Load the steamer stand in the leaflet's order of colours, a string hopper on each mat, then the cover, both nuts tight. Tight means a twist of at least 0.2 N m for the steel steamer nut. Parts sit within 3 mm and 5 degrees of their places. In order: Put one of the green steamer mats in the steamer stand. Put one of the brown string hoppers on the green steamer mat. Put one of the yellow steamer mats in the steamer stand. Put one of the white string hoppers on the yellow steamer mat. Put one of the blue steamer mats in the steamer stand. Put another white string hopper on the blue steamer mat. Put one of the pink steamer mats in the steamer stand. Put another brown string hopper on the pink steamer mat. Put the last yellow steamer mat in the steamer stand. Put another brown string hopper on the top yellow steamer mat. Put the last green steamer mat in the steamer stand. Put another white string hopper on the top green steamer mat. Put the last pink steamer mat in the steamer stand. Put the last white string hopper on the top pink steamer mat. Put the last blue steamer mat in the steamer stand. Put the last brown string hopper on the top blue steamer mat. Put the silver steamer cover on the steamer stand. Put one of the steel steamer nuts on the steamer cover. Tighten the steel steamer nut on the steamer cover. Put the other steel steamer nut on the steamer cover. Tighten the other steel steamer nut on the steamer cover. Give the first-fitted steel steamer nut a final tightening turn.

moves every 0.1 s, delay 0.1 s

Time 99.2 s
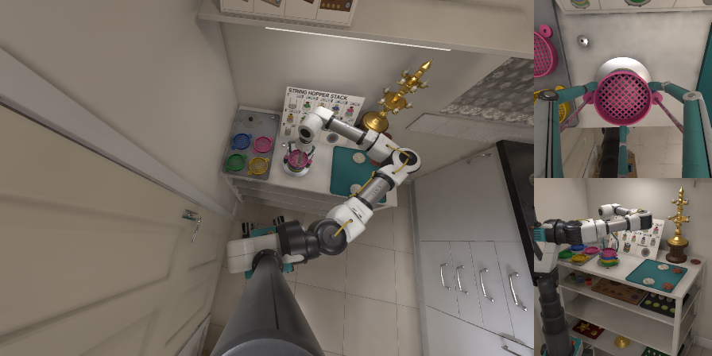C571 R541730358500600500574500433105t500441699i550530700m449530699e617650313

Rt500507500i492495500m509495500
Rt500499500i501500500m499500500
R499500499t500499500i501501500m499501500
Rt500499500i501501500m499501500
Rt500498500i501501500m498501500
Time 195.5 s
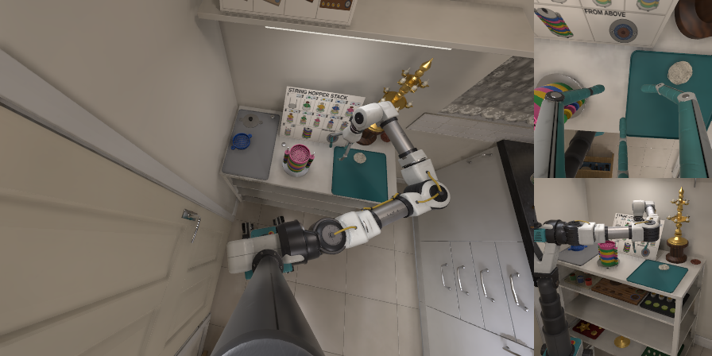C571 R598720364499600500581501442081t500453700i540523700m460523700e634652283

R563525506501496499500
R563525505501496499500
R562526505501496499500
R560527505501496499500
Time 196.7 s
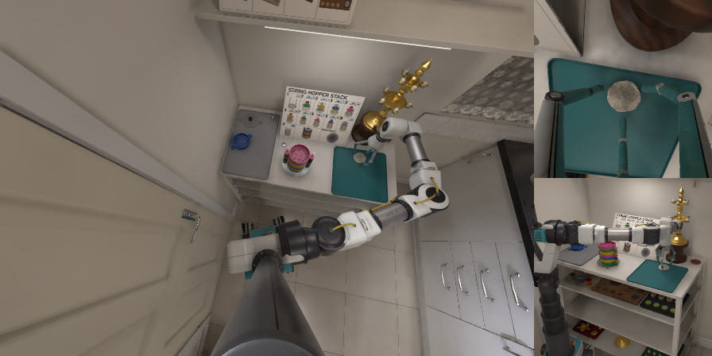C571 R639745369500600500586500450081t500453700i540523700m460523700e635656280

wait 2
R499499498
R500501498
R500503497
R500504497
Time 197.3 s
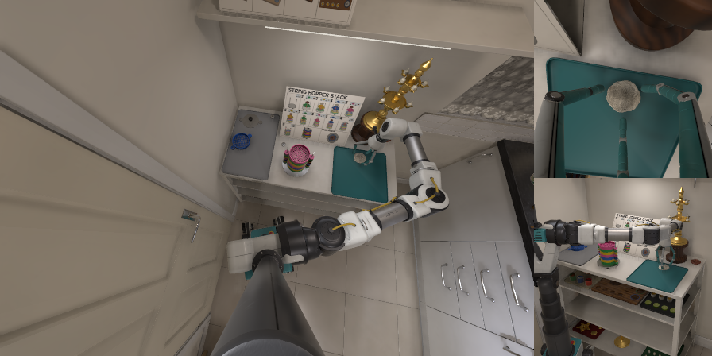C571 R640746369500600500586500450081t500453700i540523700m460523700e635656280

R500505498
R499505498
R499506499
R499506499
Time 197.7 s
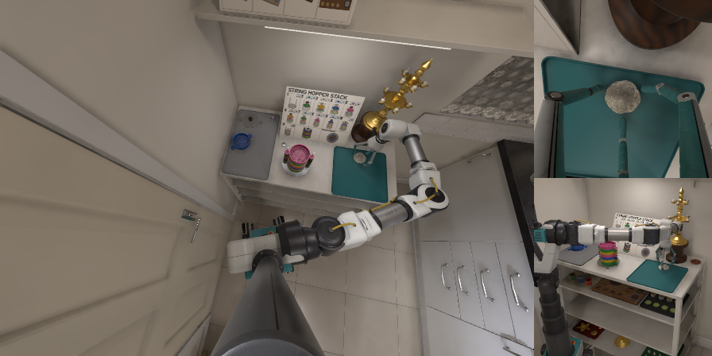C571 R640748368500600500586500450081t500453700i540523700m460523700e635656280

R499505499
hold
hold
Rt500503500i497498500m503498500
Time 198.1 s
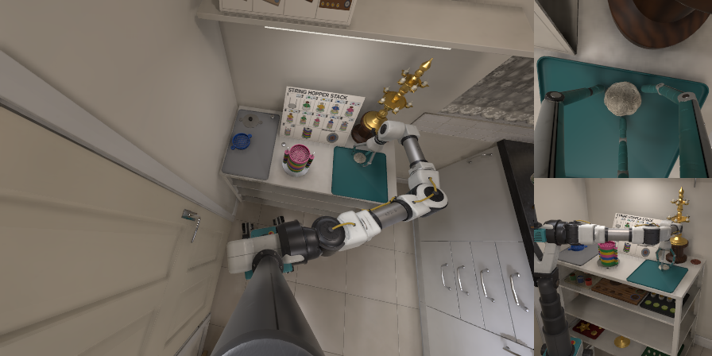C571 R640750369500600500586500450081t500453700i540523700m460523700e635656281

Rt500505500i496497500m504497500
Rt500505500
Rt500505500i495498500m505497500
Ri496498499m504498499
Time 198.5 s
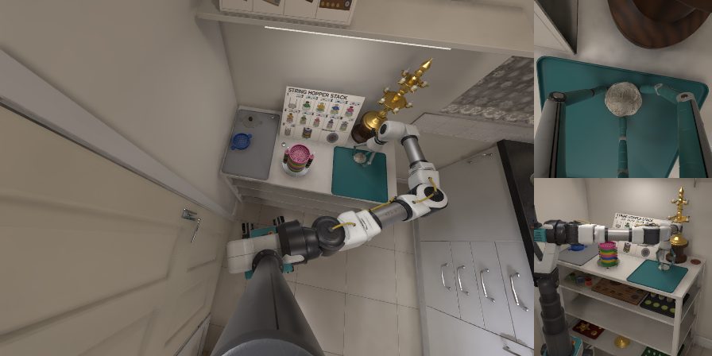C571 R640750369500600500586500450072t500459700i538521700m463521700e635656281

Rt500507499i490495499m509495499
Ri490494498m509495498
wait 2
R499490498t500506499
R497481498
R489467498
R478457497500501500500
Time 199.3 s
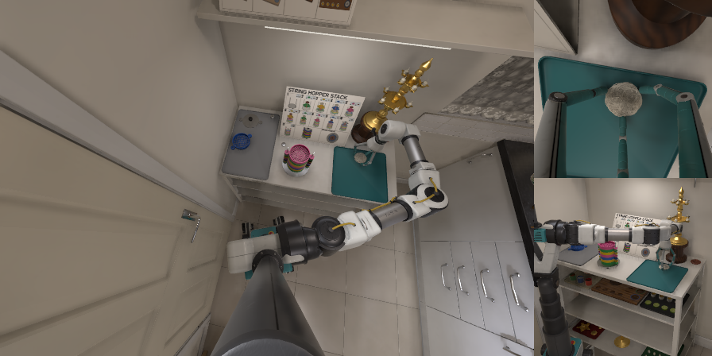C571 R640748368500600500586500450069t500460699i536521699m465520699e635656280

R464451495500502500500
R453450494500503500500
R446451493500504500500
R443452493
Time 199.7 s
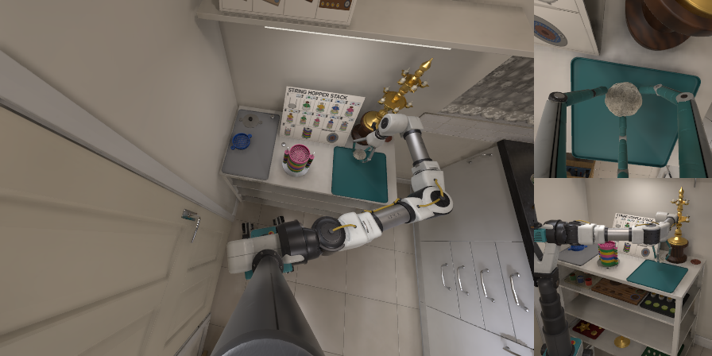C571 R631734367500600501586500448069t500460699i536521699m465520699e636654277

R442453493499503500500
R442453493499503500500
R442453493499504500500
R441454492499504501500i492494499
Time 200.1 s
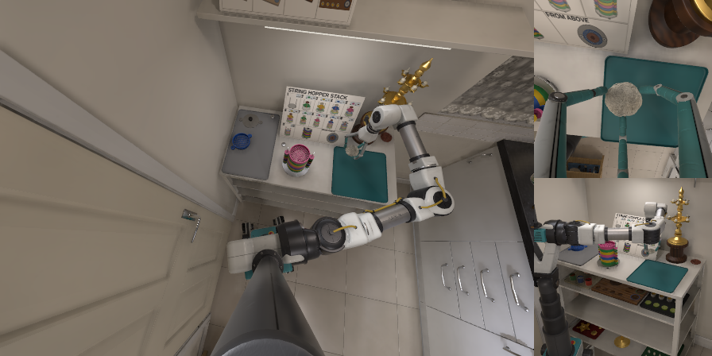C571 R612719366500600501584500445069t500460699i536521699m465520699e635652279

R439457492500504501500
R437461492500504500500
R434467492500504500500
R432472491499504500500
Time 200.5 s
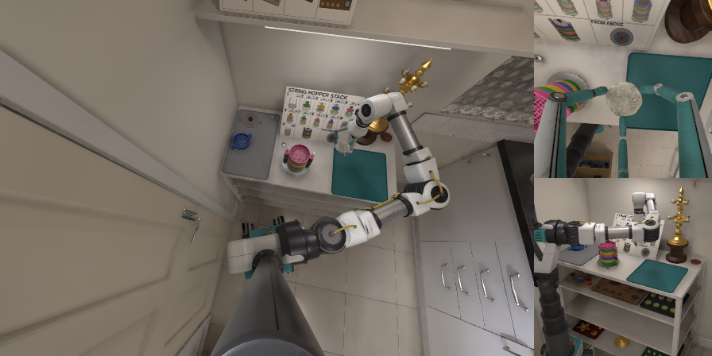C571 R593705364500600501581501441069t500460699i537520699m465520699e633652286

R430479491499504500500
R428485491499504500500
R427491491500504501500
R427496491500504501500e479482534
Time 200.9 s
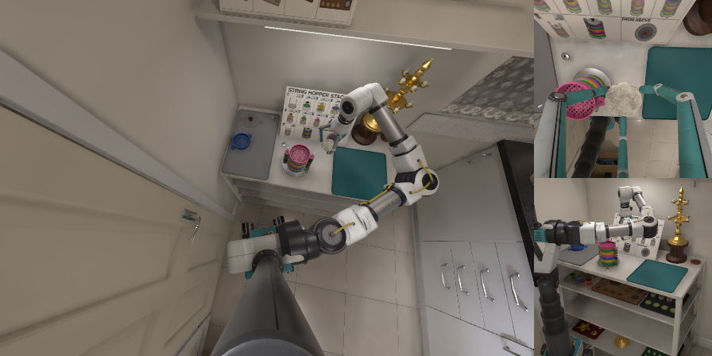C571 R571698361500600500578500438069t500460699i537520699m465520699e627651298

R430499491500504500500e478479532
R436501492500504500500e477482530
R451507493e482494522
R468511495500502501500
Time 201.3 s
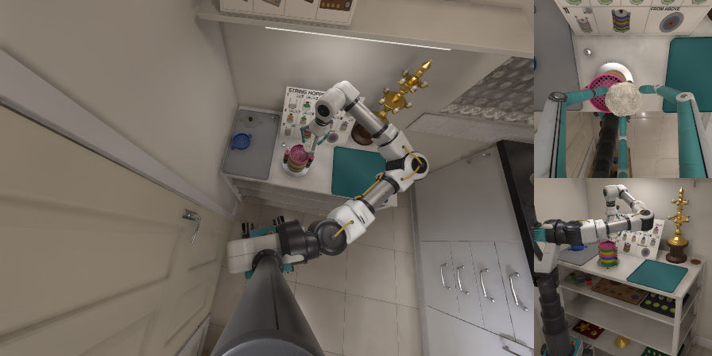C571 R549698359500600501575500434069t500460699i537520699m465520699e619647310

R484509497
R493505497
hold
hold
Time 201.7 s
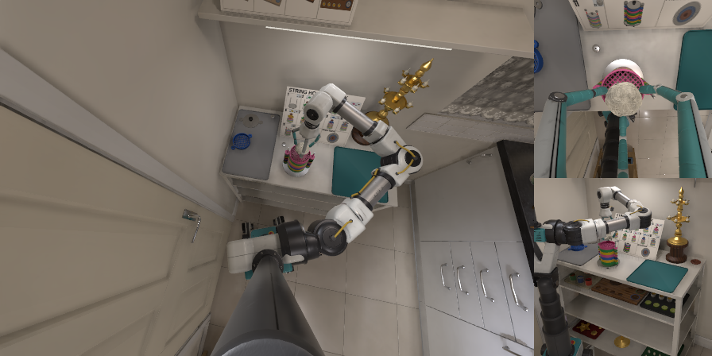C571 R542701358500600500574500433069t500460699i537520699m465520699e616646314

hold
R499499499
R499502499
R499508499
R499515499
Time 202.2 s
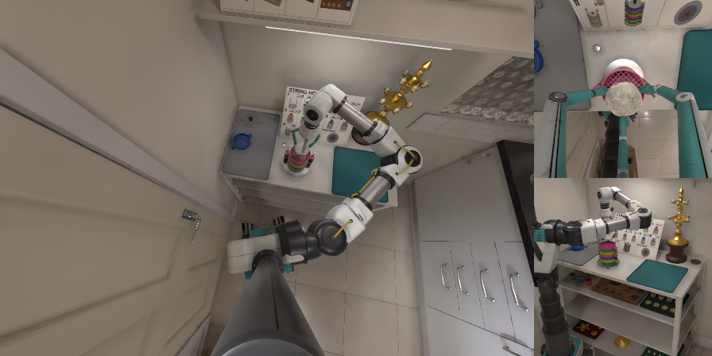C571 R541701358500600500574501433069t500460699i537520699m465520699e616647314

R498523499
R498525499
R499523499m507495499
R499517499
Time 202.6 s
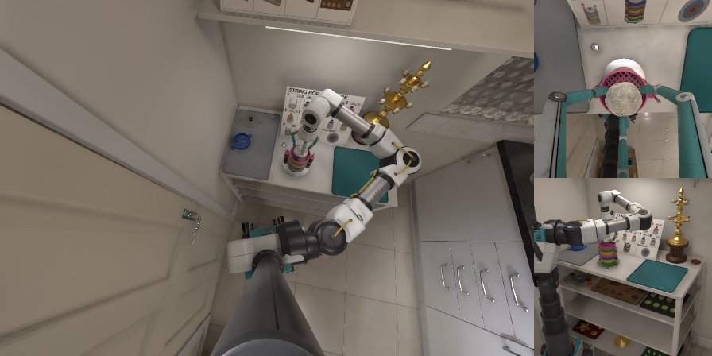C571 R541708358500600500574500433069t500460699i537520699m465520699e617649313

R499513498
R499509498
hold
Rt500503500i496497500m504498500
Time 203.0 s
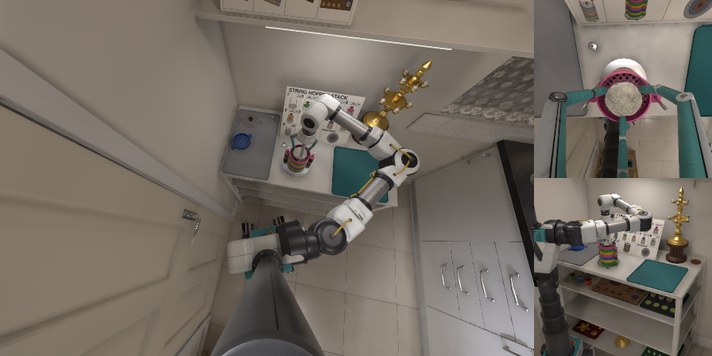C571 R541713358500600500574501433069t500460699i536520699m465520699e617651313

R499500499t500499500i500500501m500500501
Ri501500500m499500500
Rt500498500i501501500m499501500
Rt500498500i502501499m498501499
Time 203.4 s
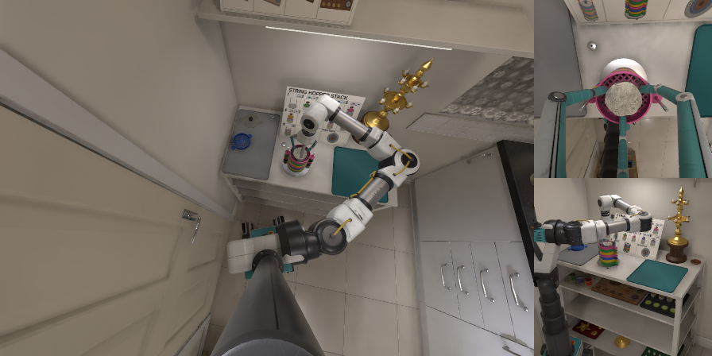C571 R541714358500600500574501433072t500458700i538521700m464521700e617651313

hold
Rt500498500i501500500
hold
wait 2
R499491499i500501500
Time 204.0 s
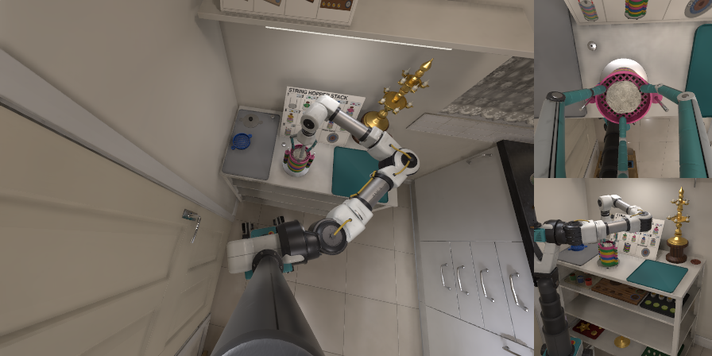C571 R541714358500600500574501433076t500456699i539522699m462522699e617651313

R499483499
R499471499
R497464499t500497500i502501500m497502501
R491462502500498500500t500492500i507504500m492505501
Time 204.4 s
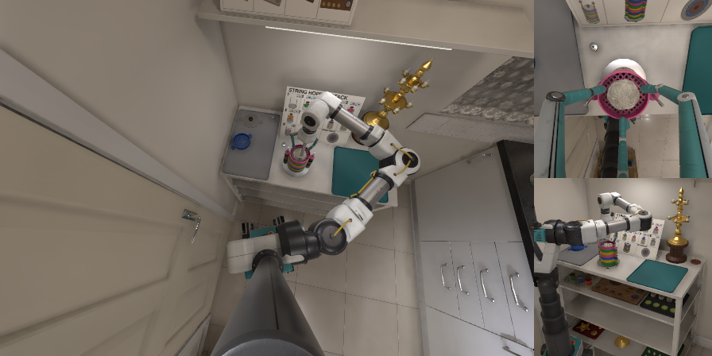C571 R541708358499600500574501433077t500455700i539522699m462522699e617650313

R483469506500495500500t500487500i511507500m488507500
R470485512500491499500t500484500i514508500m486508500e477490523
R458501518500487499500t500487500i512507500m489507500
R448514522500484499500
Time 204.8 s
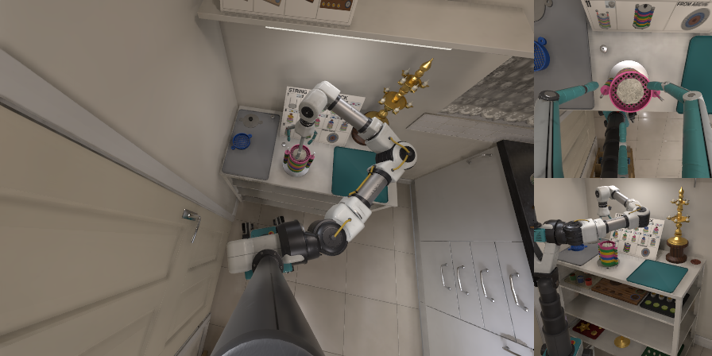C571 R535700361500600500578501438110t500438700i553531700m447530700e612647318

R442521525500483500500
R440525526500482500500
R439526526501482500500
R439527526501482501500
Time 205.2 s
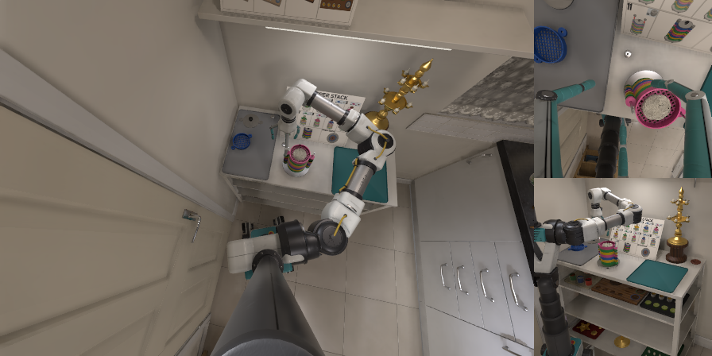C571 R517707369500600499589499454120t500434700i557533700m443533700e598647330

R439527526501482501500
R440527527501482501500
R440526527501481500500
R439526526501481500500
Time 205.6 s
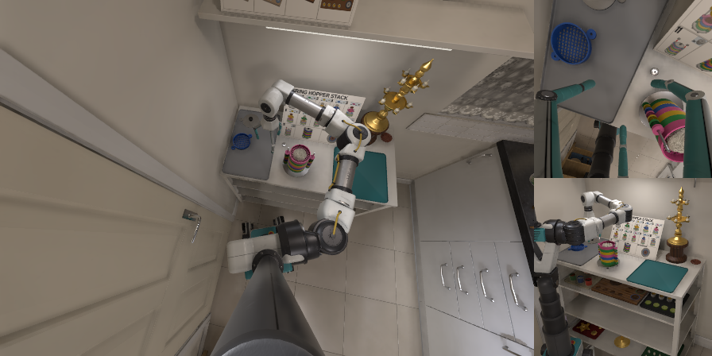C571 R498716378500600499596500473120t500434700i557533700m443533700e580651339

R439526526501482500500
R439526526501482501500
R440526526501482501500
R441527526501482501500
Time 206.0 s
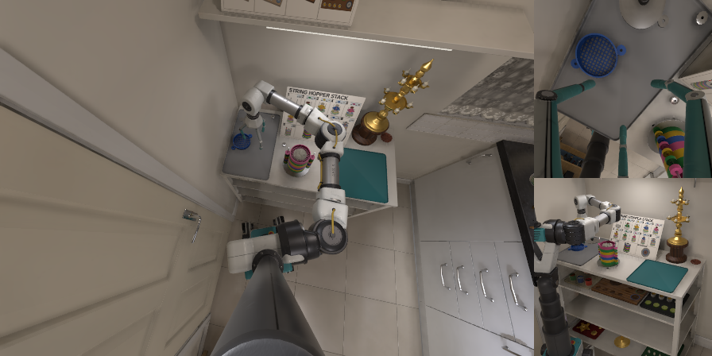C571 R479725387500600499600500493120t500434700i557533700m443533700e560655345

R443527525502482501500
R451529521502485500500
R461530516502488500500
R475529510
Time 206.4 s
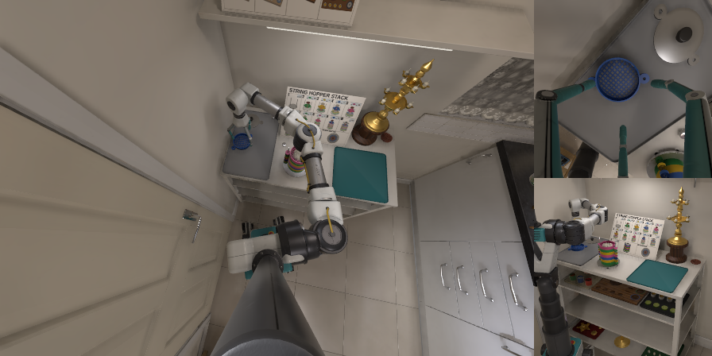C571 R462734395500600499599500512120t500434700i557533700m443533700e538658345

R486525505501496501500
R494517502
hold
hold
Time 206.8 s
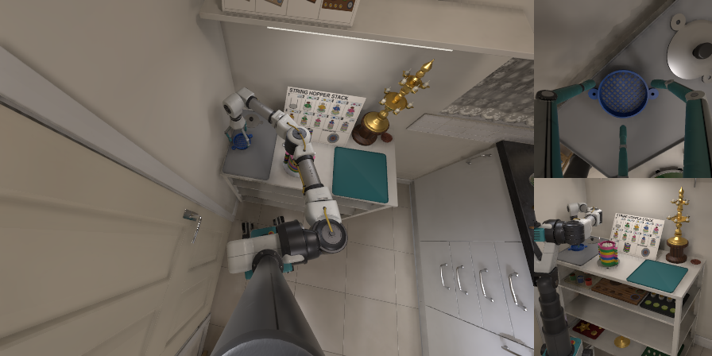C571 R457742397500600499599500517120t500434700i557533700m443533700e529663344

hold
hold
hold
R500501498
R500503498
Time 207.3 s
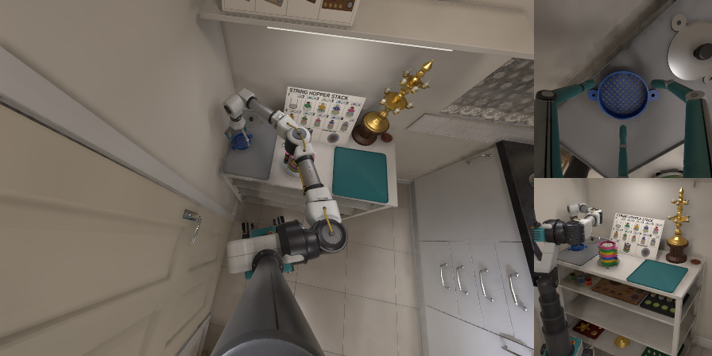C571 R457743397499600500598501517120t500434700i557533700m443533700e529663344

R500505499
R500506499
R499506499
R499506499
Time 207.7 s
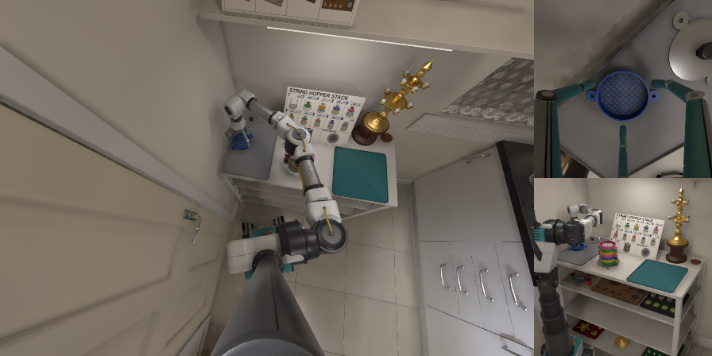C571 R457745397500600500599501517120t500434700i557533700m443533700e529664344

R499505499
R500506499
R500506498
R500506498
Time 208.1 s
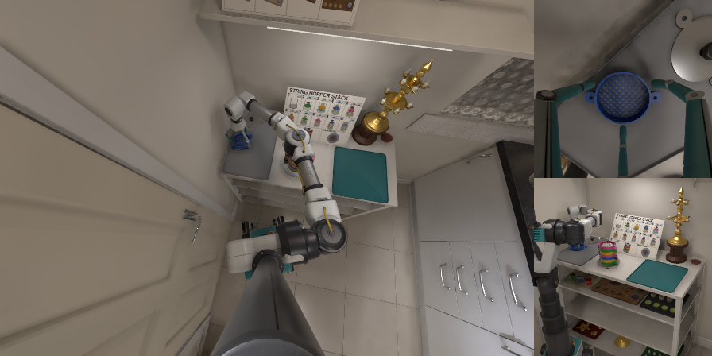C571 R457747397499600500599501517120t500434700i557533700m443533700e529665343

hold
hold
hold
Rt500505500i496497500m504497500
Rt500511500i491495500m509495500
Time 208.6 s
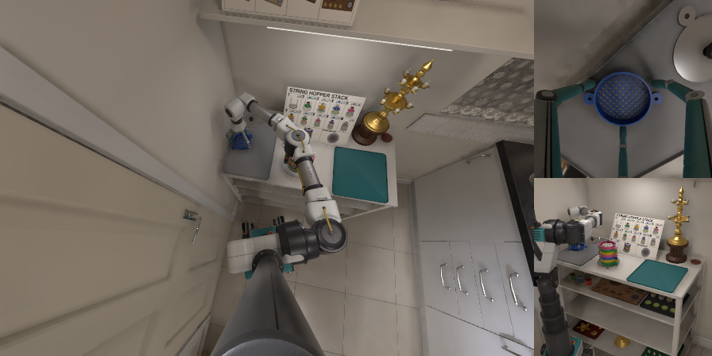C571 R457748397499600500599501517120t500434700i557533700m443533700e529666343

Rt500501500i499499500m501499500
Rt500507500i491495500m509495500
Rt500517499i478487499m522487499
Rt500527498i466481496m534480496
Ri466480495m534480495
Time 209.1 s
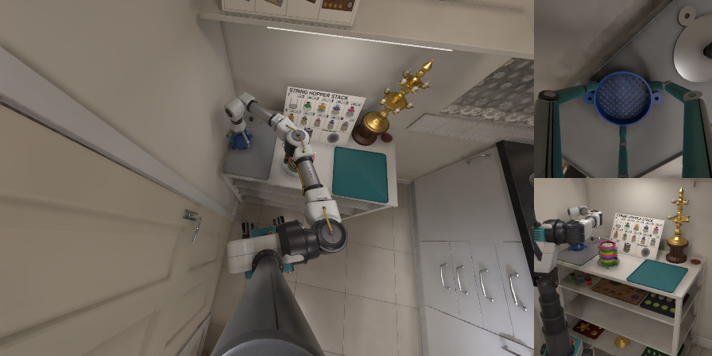C571 R457748397499600500599501517107t500441700i552530700m448530700e529666343

Rt500525498
hold
Ri466481496
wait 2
R499491499
R500482499
R504466497500501500500
R510454493500503500500
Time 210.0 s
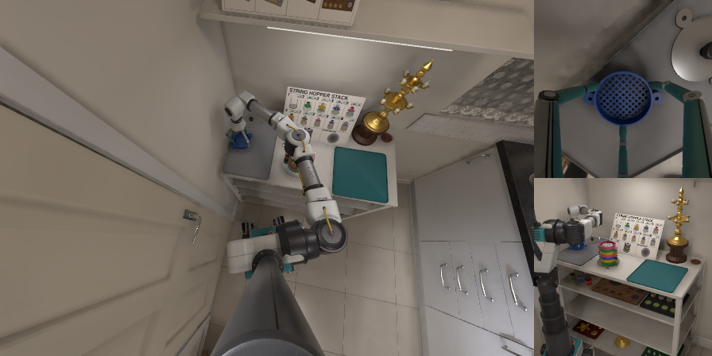C571 R457745397500600500599500517105t500442699i551530700m449530700e529665343

R522448488500507500500
R534449482500510500500
R544451478500513499500m534481495
R548453476500515499500
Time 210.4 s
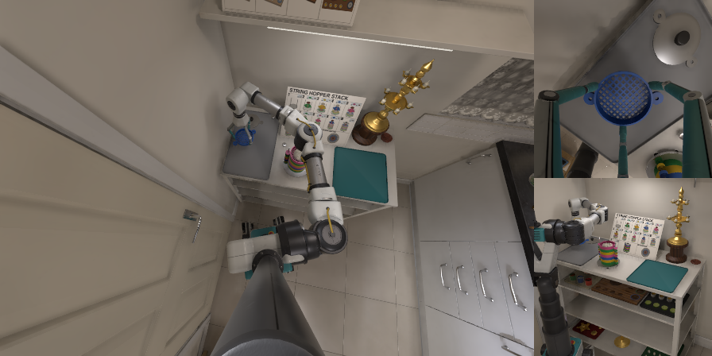C571 R465730394499600501600501509105t500442699i551530700m449530700e539658345

R549455475499516499500
R550456474499516500500
R550456474499516500500
R551457474499516500500
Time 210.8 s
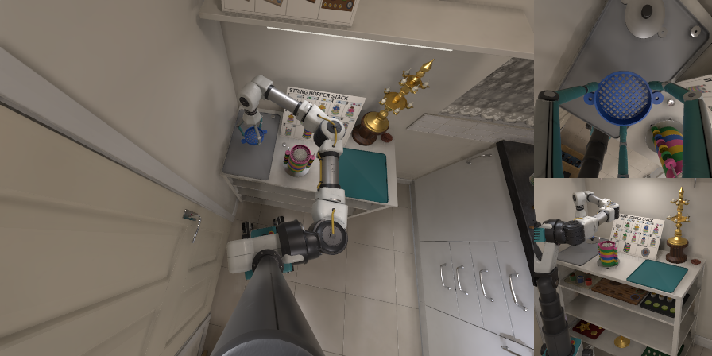C571 R479717387500600501600500494105t500443699i551530700m449530700e558651345

R552459473499516499500
R554462473499516499500
R556468472499517499500
R558473471499518499500e555489476
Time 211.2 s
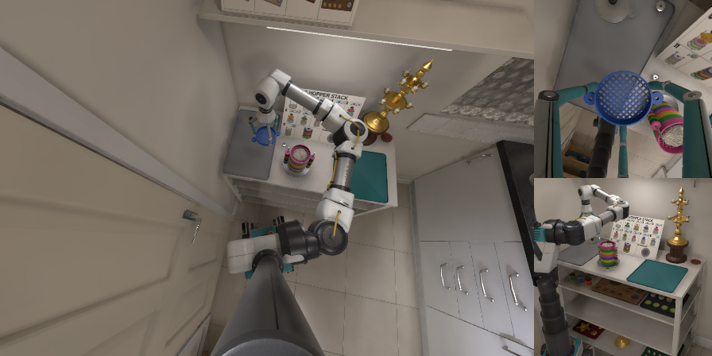C571 R498703378500600501597501474105t500443699i551530700m449530700e576646341

R560480470499519500500i465482495m534482495
R561485469499519500500
R562490469499519500500
R562495469499519499500
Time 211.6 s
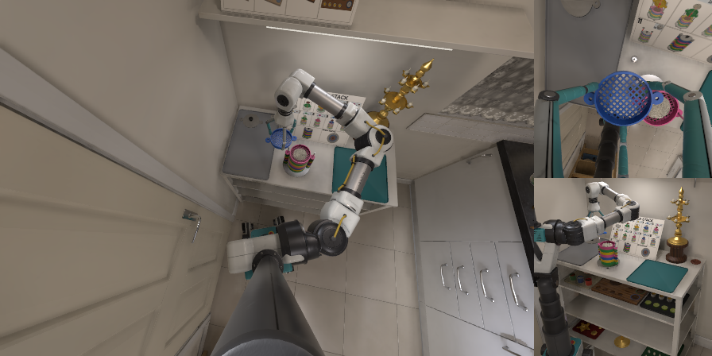C571 R518696369499600501589501454105t500443699i551530700m449530700e594643332

R559498470499519499500
R554501472499517499500
R540506478499513499500
R526509485499509499500
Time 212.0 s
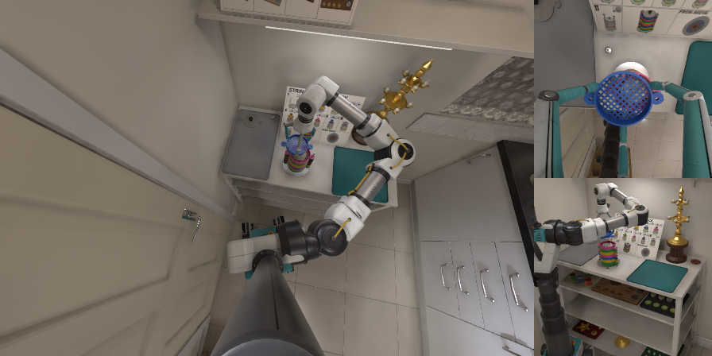C571 R536696360500600501578501437105t500443699i551530700m449530700e610645320

R513508492
hold
R501501498
hold
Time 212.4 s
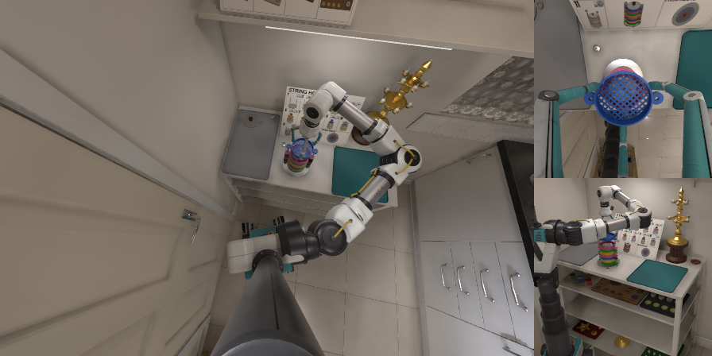C571 R541699358500600500574500433105t500443699i551530700m449530700e615646314

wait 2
R498500499
R497502499
R496504499500501500500
R497505499
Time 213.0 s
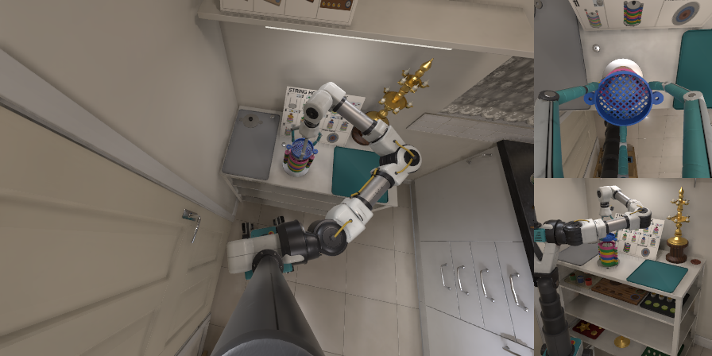C571 R541700358500600500574500433105t500443699i551530700m449530700e615646314

R498505499
R499505498m535482495
R499506498
R499506498
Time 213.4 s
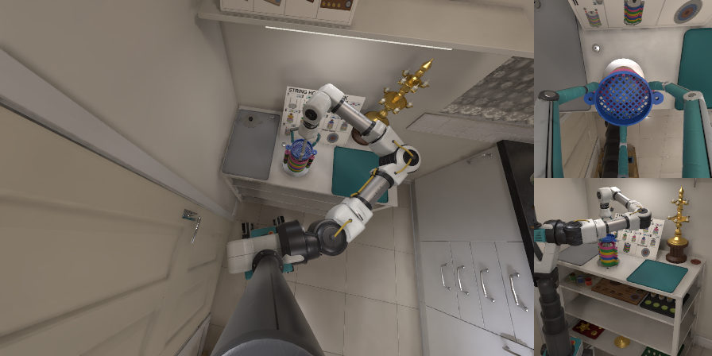C571 R541702358500600500574500432105t500443699i551530700m449530700e615647315

R499505499
hold
hold
hold
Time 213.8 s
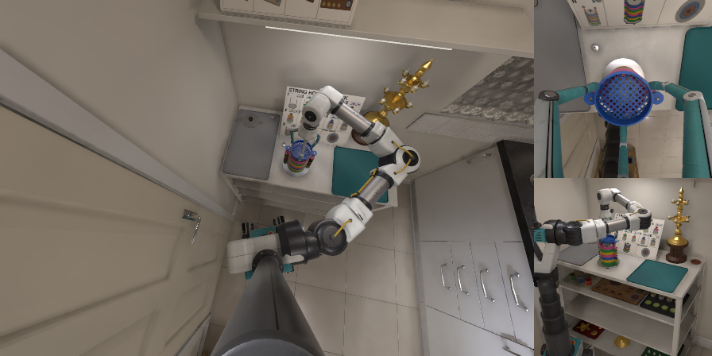C571 R541703358500600499573499432105t500443699i551530700m449530700e616648314

hold
R499504498
R499510498
R499514498
R499514499
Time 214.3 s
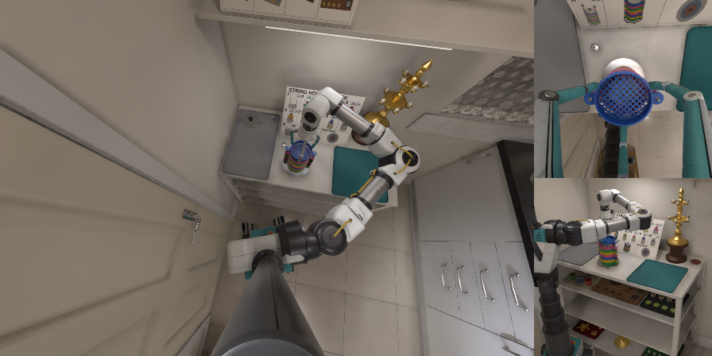C571 R541705358500600500573500432105t500443699i551530700m449530700e616648314

R499512499
R499509499
R499505499i464483495m535482495
Rt500518499i473487497m527487497
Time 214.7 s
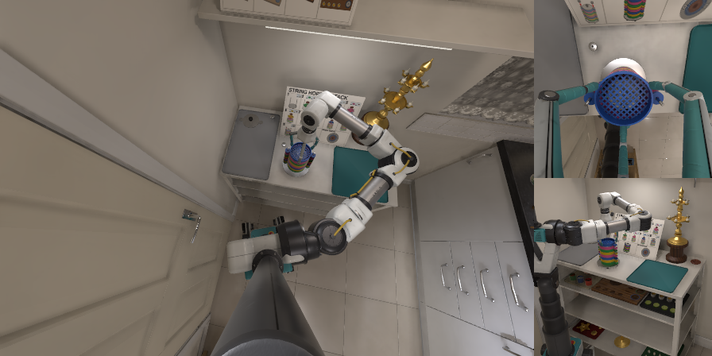C571 R541710358500600499573499432105t500443699i551530700m449530700e616650314

Rt500506500i491495500m509495500
Rt500499500i501500500m499500500
Rt500499500i501500500m499500500
Rt500498500i501500500m499501500
Rt500498500i501501500m499501500
Rt500493500i504502500m496502500
Rt500495500
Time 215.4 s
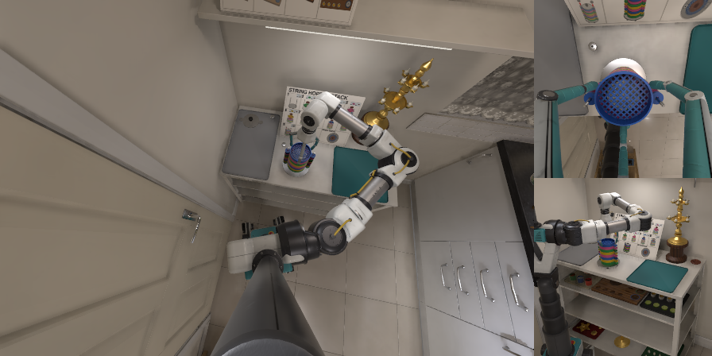C571 R541710358500600500573500432112t500439699i554532699m446532700e616650314

Ri502501500m498500500
Ri500499500
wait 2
R499491498e504495496
R500482498
R500470498
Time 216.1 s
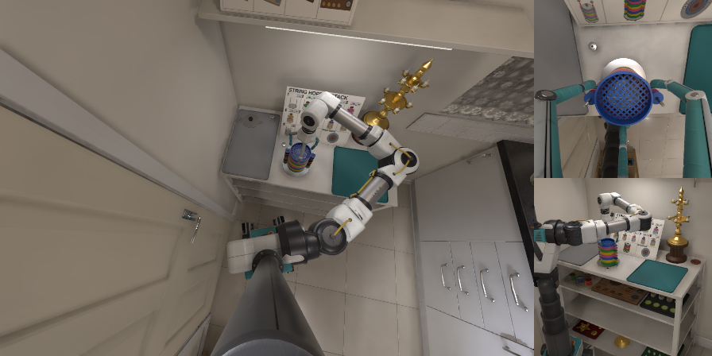C571 R541710358500600500573500432118t500435699i557532699m443533700e616650314

R502463498
R510461499
R520464498
R526473497501500500500
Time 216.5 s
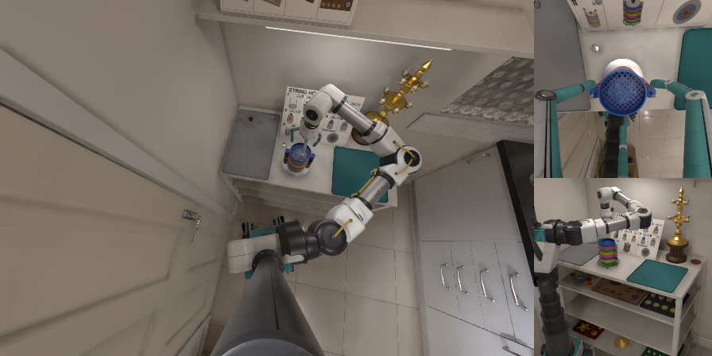C571 R542700358500600500573500432118t500435699i557532699m443533700e616647314

R525481497
R517490498
R508494498
hold
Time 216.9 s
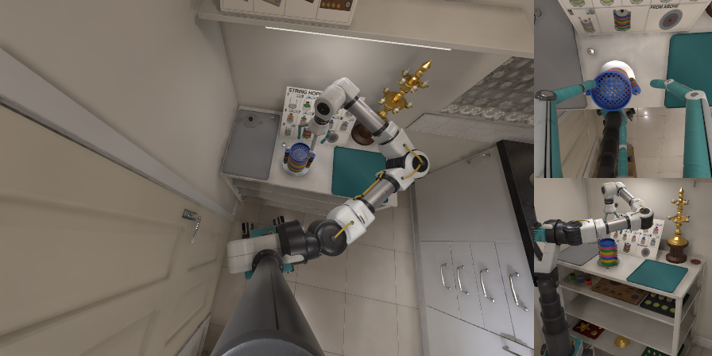C571 R550693358500600501573501432118t500435699i557532699m443533700e620645309

R500498499
hold
hold
B499497502
B494489510
